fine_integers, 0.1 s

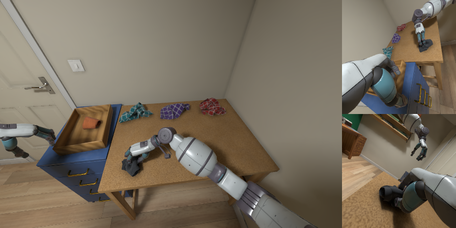R 550 153 834, -3 36 -93, -6 93 37, 11, tips 23 46 151, 30 77 154, 5 77 154. L 564 561 1003, -1 2 -100, -63 78 2, 74, tips 21 -11 153, 30 -105 155, 6 -105 155. Base. Head -6 41. Camera 166 -9 1506, 75 -8 -66, -10 -99 0
55046,15251,83356,945,-30706,-5805,1054,2298,4624,15081,3028,7696,15414,540,7741,15394,56387,56092,100268,10455,-29617,-296,7418,2114,-1061,15329,3010,-10505,15481,560,-10532,15460,0,0,0,-1009,7203

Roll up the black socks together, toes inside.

54994,15901,84440,1081,-31048,-3673,10,2397,6292,14442,2969,6174,14904,612,6965,15095,56412,56138,100212,10453,-29613,-283,7475,2130,-1081,15328,3004,-10489,15479,567,-10531,15463,1,-13,0,-1017,7204
